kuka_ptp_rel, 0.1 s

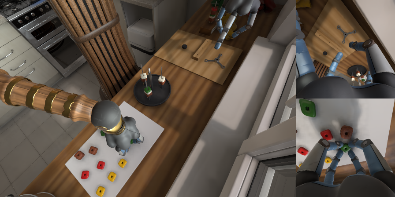R joints 48 65 -112 77 68 -65 1, 690 -312 26, 0 0 -100, 79 62 0, 30, tips 0 -24 179, 25 0 179, 0 25 179, -25 0 179. L joints 57 83 -111 95 80 -69 -127, 675 367 198, 0 0 -100, 98 20 0, 36, tips 0 28 179, 146 0 157, 0 -28 179, -146 0 157. Torso joints 527. Camera 904 -294 637, -44 26 -86, 66 74 -11

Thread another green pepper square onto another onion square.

R: GRIP(12.8)
R: SET_thumb({thumb_x 0.0, thumb_y 3.4, thumb_z -1.5})
R: SET_index({index_x -4.9, index_y 0.0, index_z -2.5})
R: SET_middle({middle_x 0.0, middle_y -4.8, middle_z -2.5})
R: SET_ring({ring_x 4.9, ring_y 0.0, ring_z -2.5})
L: GRIP(35.9)
